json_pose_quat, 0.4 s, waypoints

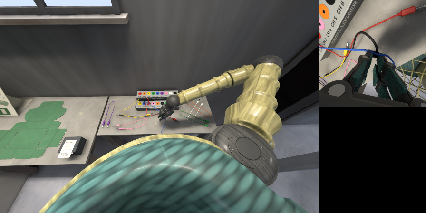R 470 -267 101, 21 21 -96, -98 3 -21, 13. Base. Head -30 54. Camera 114 -38 839, 50 -29 -81, -51 -86 0
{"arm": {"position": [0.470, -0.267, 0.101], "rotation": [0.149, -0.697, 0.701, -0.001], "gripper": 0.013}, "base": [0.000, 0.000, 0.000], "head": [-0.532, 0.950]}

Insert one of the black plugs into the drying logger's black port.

{"arm": {"position": [0.459, -0.349, 0.121], "rotation": [0.041, -0.743, 0.663, -0.078], "gripper": 0.000}, "base": [0.000, 0.000, 0.001], "head": [-0.529, 0.948]}
